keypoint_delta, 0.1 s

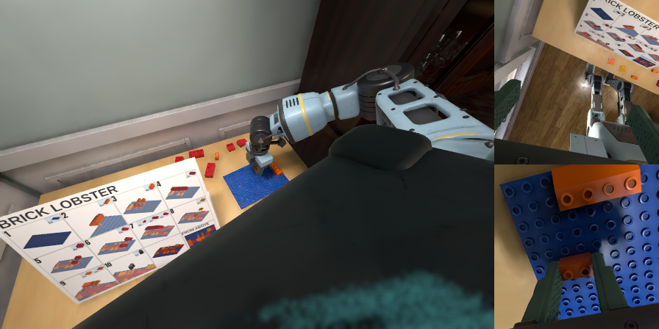R 42 585 404, -1 100 1, 49 1 -87, 30. L -434 -22 -35, 0 100 0, 82 0 58, 110. Base. Head -35 54. Camera 611, 0 81 59, 100 0 0

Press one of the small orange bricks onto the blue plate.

R500501500494500511506500490 L500500500 B500500500
